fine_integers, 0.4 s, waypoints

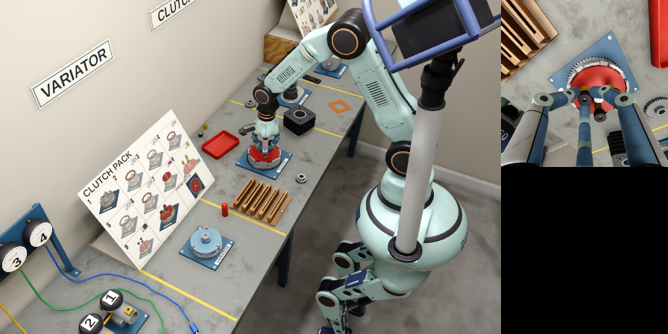R 439 -18 81, 0 0 -100, 42 -91 0, 19, tips 0 -16 147, 15 9 147, -16 10 147. Base. Camera -38 999 1111, 33 -63 -71, -88 -47 0
43876,-1772,8088,30678,6723,48,1891,0,-1642,14720,1527,863,14731,-1566,966,14735,0,0,0

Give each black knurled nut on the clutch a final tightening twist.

43877,-1758,8081,31318,2322,38,99,0,-423,14024,-186,-47,13730,197,-141,13711,4,-15,0
